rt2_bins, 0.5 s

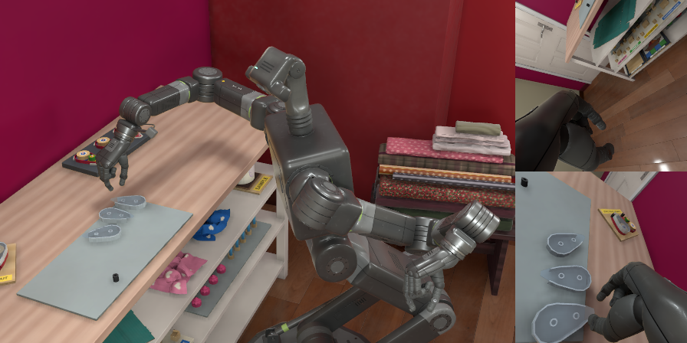R 550 -218 898, 0 0 -100, 82 57 0, 11, tips 15 28 124, 15 66 126, 6 43 74, -10 40 66, -21 39 59. L -121 463 922, 11 40 -91, -97 26 0, 12, tips 15 -27 124, 16 -65 126, 7 -44 74, -10 -40 66, -21 -39 59. Base. Camera 401 1533 1941, -13 -85 -51, -99 16 -1

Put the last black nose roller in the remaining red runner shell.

0 129 224 128 127 128 132 224 128 128 128 128 128 128 128 128 128 128 128 128 128 128 128 128 128 128 128 128 128 223 128 128 128 128 128 128 128 128 128 128 128 128 128 128 128 128 128 128
